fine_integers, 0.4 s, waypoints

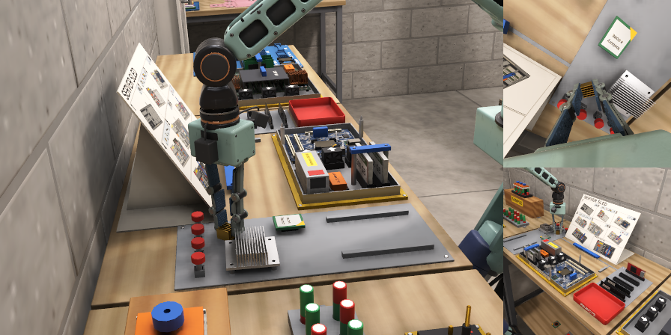R 619 68 30, 0 0 -100, -74 67 0, 25. Base. Camera 643 953 511, -7 -91 -40, -99 10 -6
61890,6795,2962,12690,-28734,19,2466,0,0,0

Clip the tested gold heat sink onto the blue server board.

61648,6474,4355,13128,-28536,18,1495,1,-1,0
